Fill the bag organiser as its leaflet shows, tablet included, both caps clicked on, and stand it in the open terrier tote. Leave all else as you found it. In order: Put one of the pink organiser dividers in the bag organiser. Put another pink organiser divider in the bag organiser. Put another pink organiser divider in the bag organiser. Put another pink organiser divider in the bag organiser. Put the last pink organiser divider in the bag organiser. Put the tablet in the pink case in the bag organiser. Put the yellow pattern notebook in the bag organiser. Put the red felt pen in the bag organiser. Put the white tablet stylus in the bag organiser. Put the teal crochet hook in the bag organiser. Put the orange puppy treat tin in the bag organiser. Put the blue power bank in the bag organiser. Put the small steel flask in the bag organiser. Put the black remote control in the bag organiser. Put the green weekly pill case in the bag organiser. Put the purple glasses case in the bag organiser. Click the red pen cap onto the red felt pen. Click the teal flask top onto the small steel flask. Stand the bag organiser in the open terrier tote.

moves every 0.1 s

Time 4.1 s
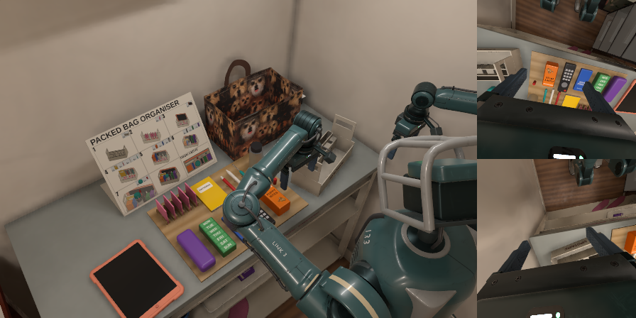C546 R636717471501600500423501436110e700657431 L546718439499600500424500436110e503682380

hold
R500498500 L500498500
R500492500e500492500 L500492500e500492500
R500484500e500483500 L500484500e500483500
R500477500e500477500 L500477500e500477500
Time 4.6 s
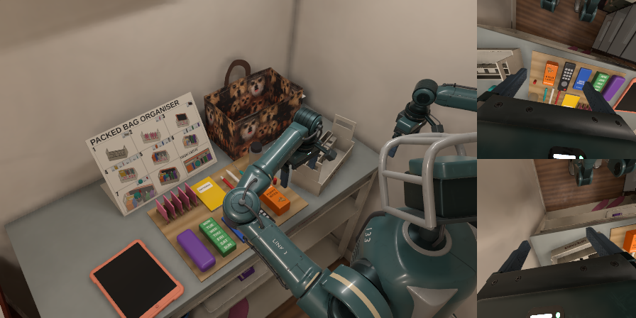C546 R636714471501600500423500436110e700653431 L546715439499600500424500436110e503678380

R500472500e500476499 L500473500e501475500
R500473500e500477499 L500473500e501476500
R500477500e500478500 L500477500e500478500
R500479500e500479500 L500479500e500479500
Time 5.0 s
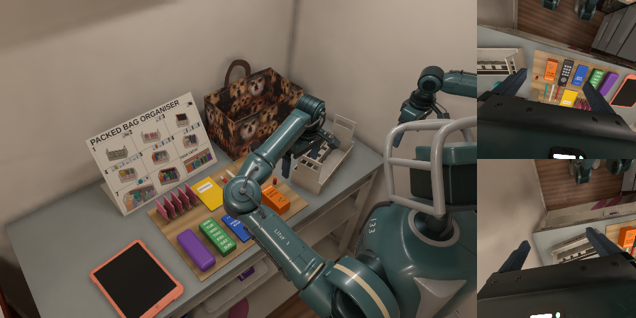C546 R636703470501600500423501436110e699644431 L546704439499600500424500436110e503668380

R500479500e500479500 L500479500e500479500
R500480500e500479500 L500479500e500479500
R500480500e500479500 L500480500e500479500
R500482500e500480501 L500482500e499480500
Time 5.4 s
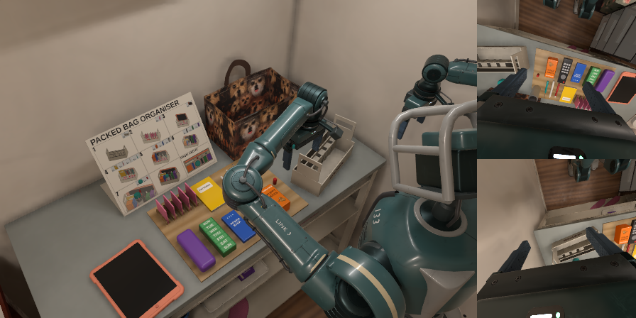C546 R636694470501600500423501436110e699635431 L546695439499600500424500435110e503659380

R500487500e500482501 L500487500e499484500
R500494500e500490501
hold
hold
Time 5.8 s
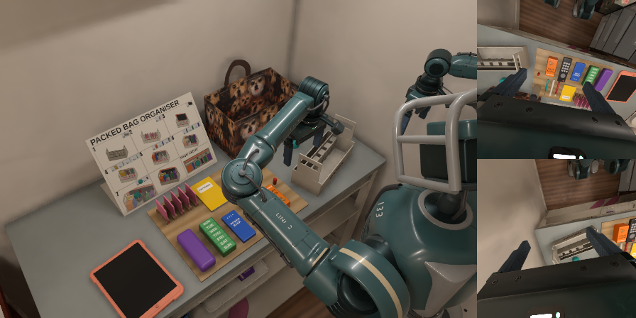C546 R636691471501600500423501436110e699630431 L546692439499600500424500435110e503655380

hold
hold
L500499500
B505505497
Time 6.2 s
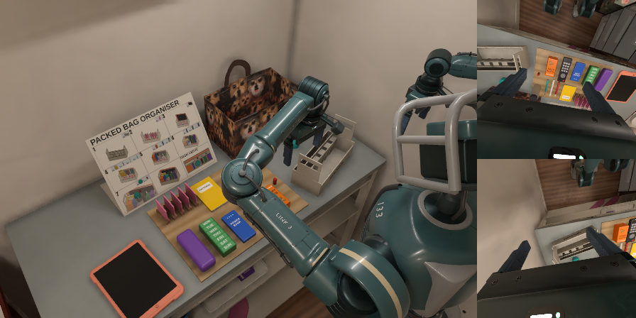C546 R636691471501600500423500436110e699630431 L546692439499600500424500435110e503655380

B513512493
B522520489
B529526486
B534531483
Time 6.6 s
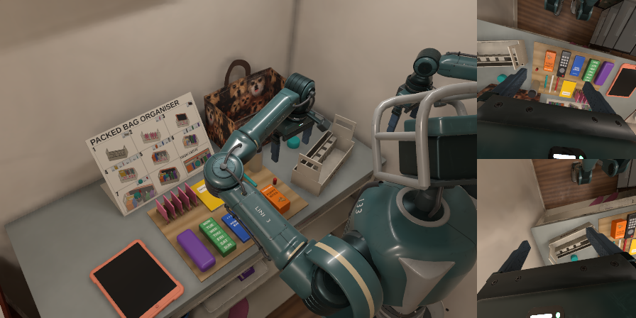C546 R627691471500600500421500439110e691630430 L536692443499600500421499438110e493655385

B536532482
B535531482
B531528484
B525523487
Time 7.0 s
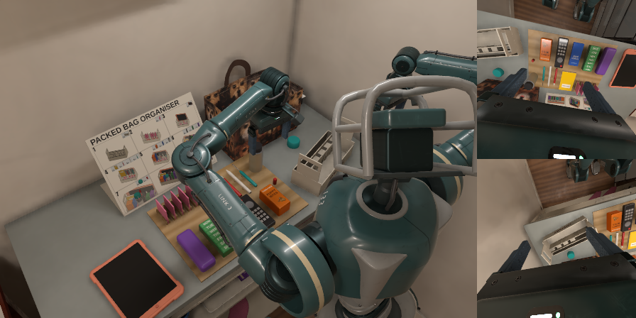C546 R614691473501600500418501443110e676630429 L522692449500600500418500442110e476655394

B518516491
B509508495
hold
hold
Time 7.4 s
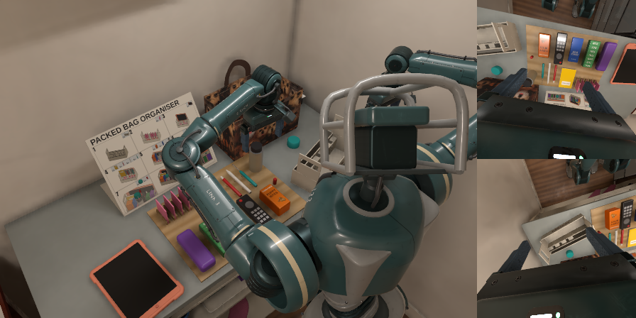C546 R611691474501600500417501444110e670630428 L519692451500600500418500443110e470655397

hold
hold
hold
hold
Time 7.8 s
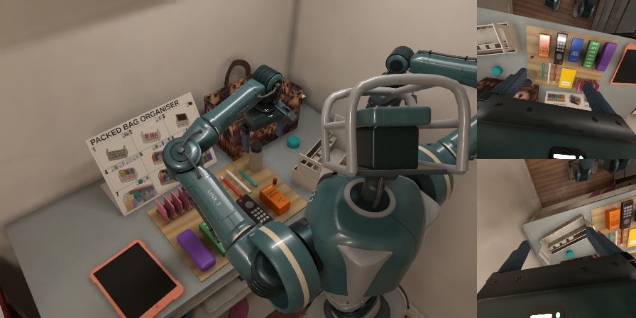C546 R612691474501600500417501444110e671630428 L519692451499600500418500443110e470655397

R499500500501499503460 L498502500496495496460e498496497
R497500500502499506460 L495504501491488490460
R496500501504498510460 L492505501486479484460e494509498
R494500501505498513460 L493507501482474479460e491518497
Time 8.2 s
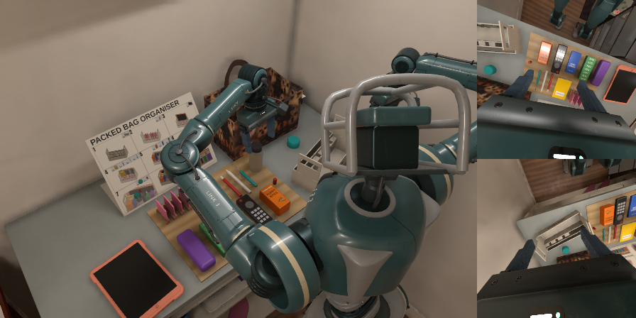C546 R610691474490599504419494442086e674634426 L516694451517598487432503427081e469656396

R493500501506497515460 L495506501480470477460e490522497
R492500500506497515460 L498505501480469477460e489526497
R492500500505496515460 L501503501479469478460
R491500500505496515460 L503502501479469479460
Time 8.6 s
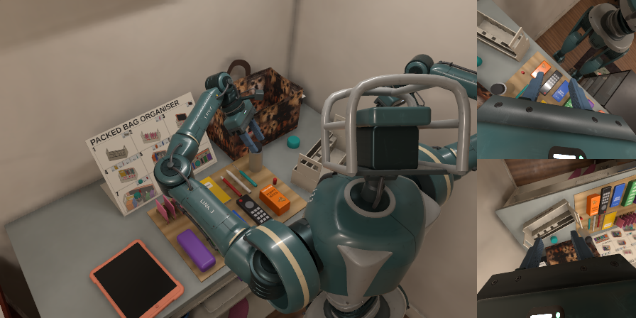C546 R607691474468594511424481437050e681642420 L516696451556580477470493405045e464666394

R489502500506495516463 L504501502478470480466
R488502500506494516500 L503501503477470480500
R487503500506493517500 L503500503476470481500
R485504500506493517500 L503499503475470481500
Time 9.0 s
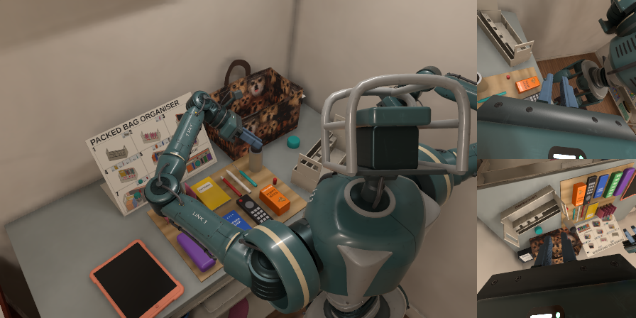C546 R602692474445582515436470429018e685650415 L518696452584553486507464407015e458677389

R483505499506492516500 L502499504474471482500
R482505499506491515500 L501500505473471483500
R481507500506490514500 L499500507472472483500
R480508499506489512500 L498501507472472483500
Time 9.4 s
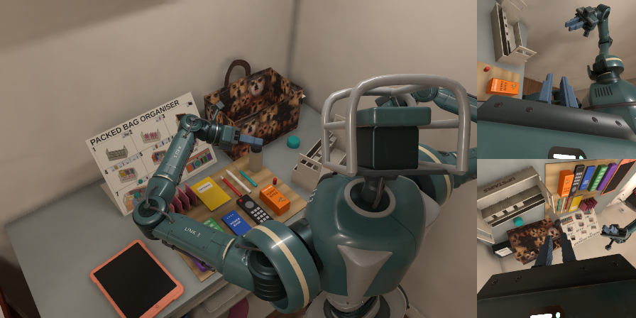C546 R594695474427567513454465419018e687658414 L518696455595529508527428437015e452686378

R478509499505489511500 L496502507472472483500
R477509499505488510500 L493504507471472483500
R475510500506487508500 L491506508471472483500
R474512501506486507500 L489508508472472482500
